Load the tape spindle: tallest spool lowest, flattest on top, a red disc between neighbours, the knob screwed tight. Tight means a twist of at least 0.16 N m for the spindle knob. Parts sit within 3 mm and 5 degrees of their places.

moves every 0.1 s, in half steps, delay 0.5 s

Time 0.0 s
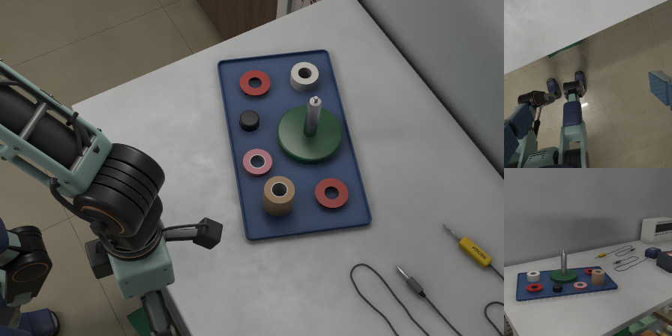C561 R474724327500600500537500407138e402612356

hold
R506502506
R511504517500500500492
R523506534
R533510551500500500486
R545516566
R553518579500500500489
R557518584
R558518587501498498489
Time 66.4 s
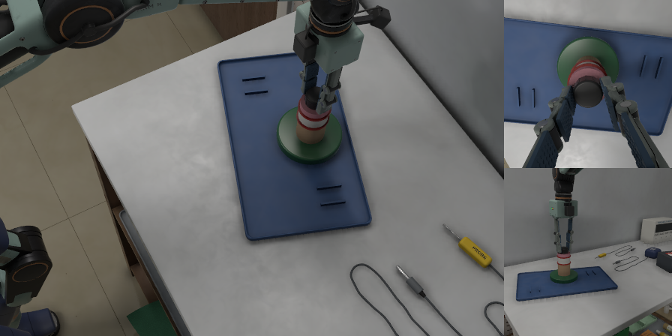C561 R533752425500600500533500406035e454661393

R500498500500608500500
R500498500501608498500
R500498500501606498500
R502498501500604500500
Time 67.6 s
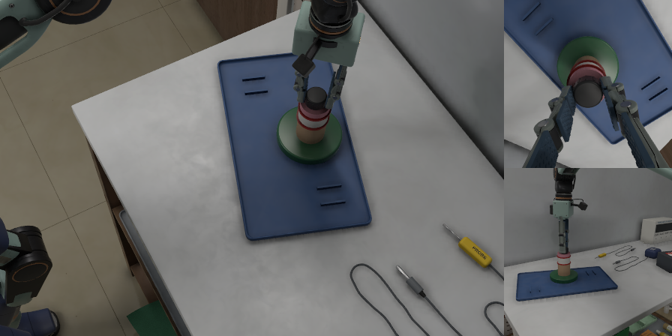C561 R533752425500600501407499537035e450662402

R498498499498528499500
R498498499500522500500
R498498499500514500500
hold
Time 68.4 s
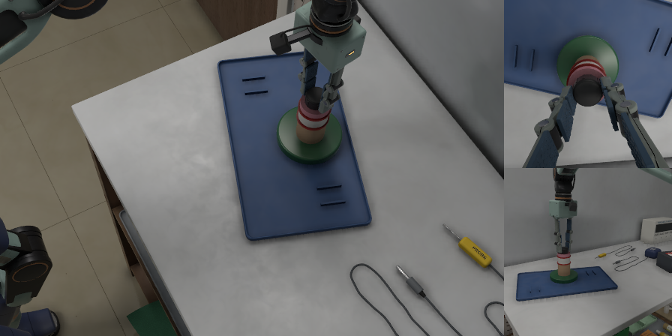C561 R533752425500600500438500578034e450663404

R498496499
hold
hold
R498496499500502500518
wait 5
R498494499500498500503
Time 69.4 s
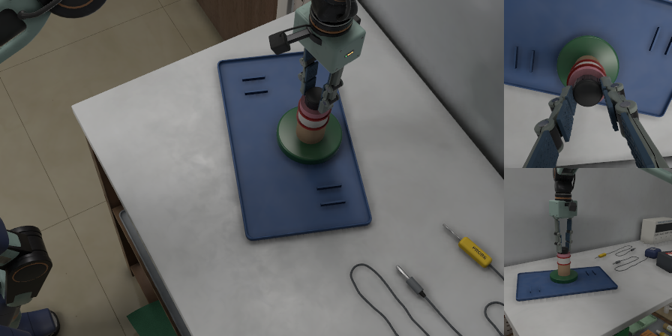C561 R533752425500600500438500579037e450663404

R498484499500494500500
R494468498500486500511
R491452496500478500500
R475446491500474500506
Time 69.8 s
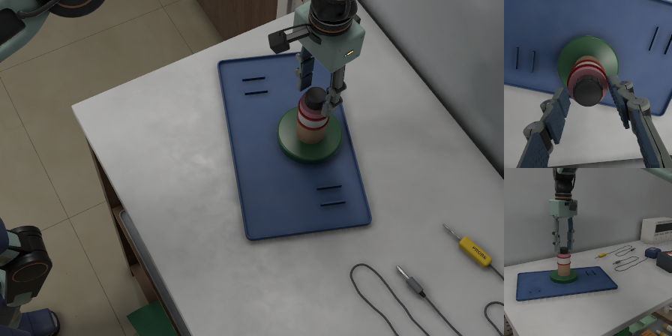C561 R533751425500600500439500579052e450663404

R453456481500470500500
R435466476500468500500
R427476473499468502500
R431482473499470502500
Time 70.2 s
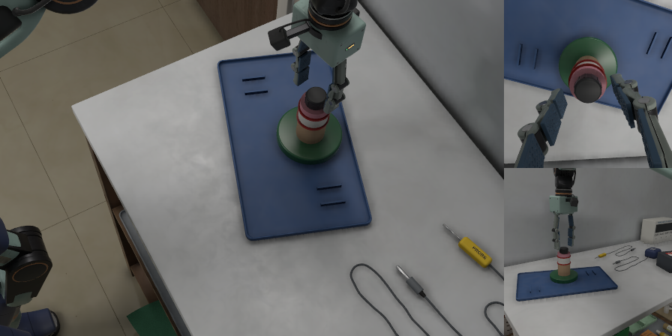C561 R532745425500600500431500572064e448659403

R437486475499472502500
R450488481499478502503
R465490488499484502500
R481494492499492502500
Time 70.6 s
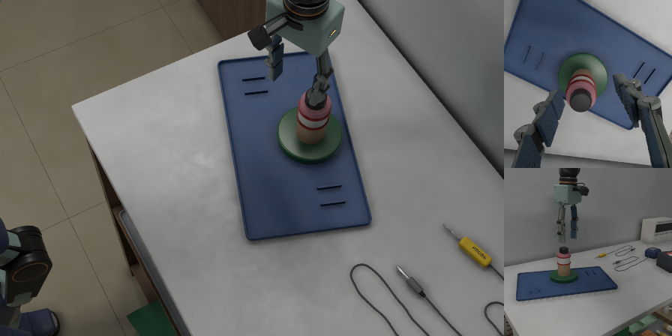C561 R517736419500600500414500552067e437642401

R493498496
hold
hold
hold
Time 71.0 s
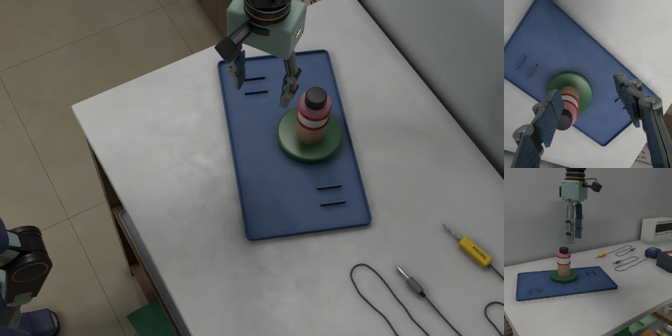C561 R508734416500600500408500539070e428632398

hold
hold
hold
hold
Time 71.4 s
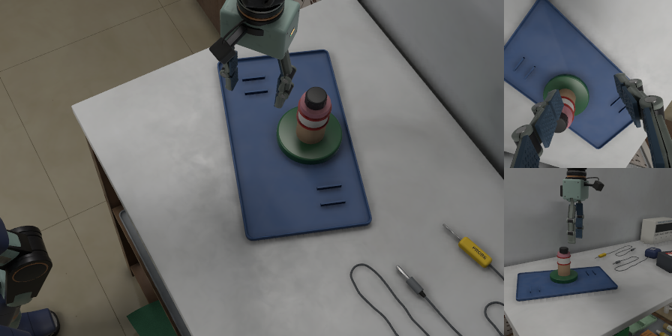C561 R507734415500600500407500538070e427632398

R502502501
hold
hold
hold
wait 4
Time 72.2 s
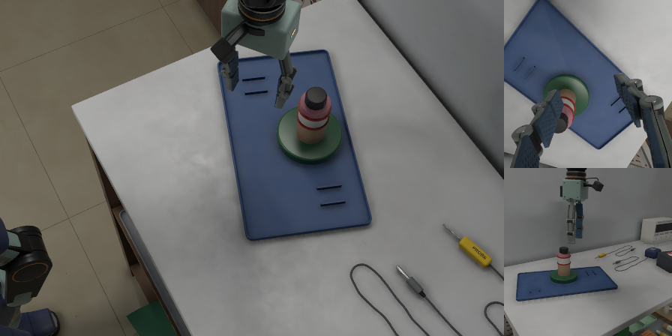C561 R508734415500600500408500538070e428632398

hold
hold
hold
hold
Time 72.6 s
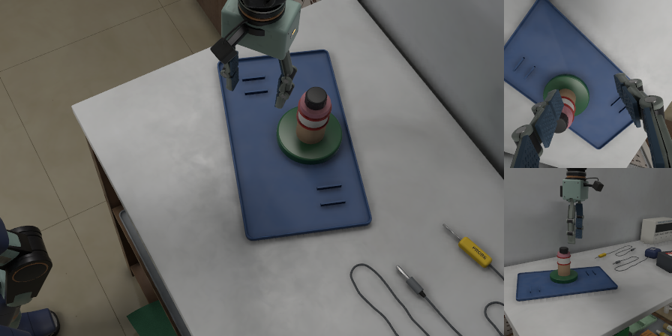C561 R508734415500600500408500538070e428632398

hold
hold
hold
hold
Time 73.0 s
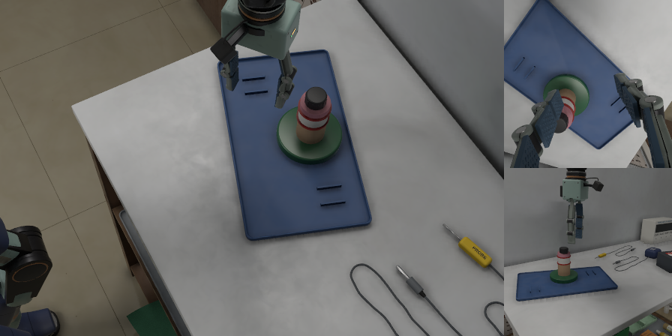C561 R508734415500600500408500538070e428632398

done
